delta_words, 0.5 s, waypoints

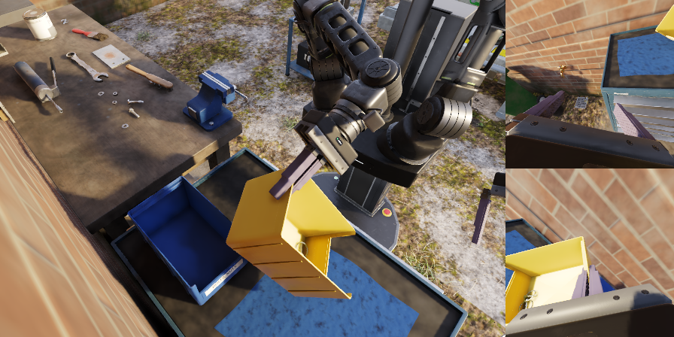R 37 444 311, -69 41 -60, -61 -78 16, 3. L 504 596 276, -26 62 -74, -67 43 60, 110. Camera 1677, -2 77 64, 100 2 0

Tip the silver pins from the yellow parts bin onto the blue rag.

R right 22 down 7 near 93 tipaway 3 ccw 9 tipleft 19 close 3 L right 3 near 1 tipaway 0
